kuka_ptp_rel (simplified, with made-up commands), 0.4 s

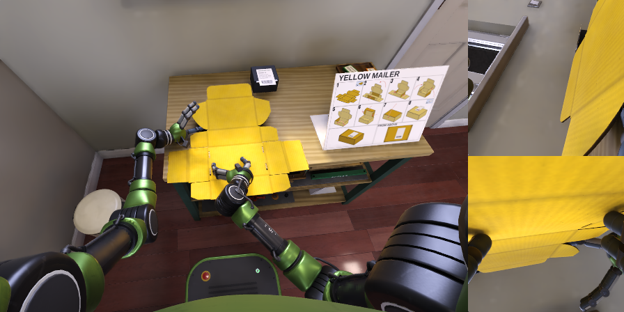R joints -42 -11 110 -58 -77 -38, 506 -22 21, 78 27 -56, -28 96 7, 100, tips 0 -59 146, 12 58 147, -12 58 146. L joints 7 22 61 66 -67 -88, 698 76 88, 46 -85 26, 13 -22 -97, 126, tips 0 75 146, 12 -74 147, -12 -74 147. Torso joints 529. Base. Head -5 59. Camera 98 -5 759, 51 -5 -86, -9 -100 0

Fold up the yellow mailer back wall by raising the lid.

R: PTP_REL {A1 0.43, A2 -0.83, A3 2.55, A4 0.40, A5 -0.55, A6 -1.66}
R: GRIP(100.6)
L: PTP_REL {A1 0.01, A2 -0.28, A3 0.55, A4 -0.06, A5 -0.09, A6 0.17}
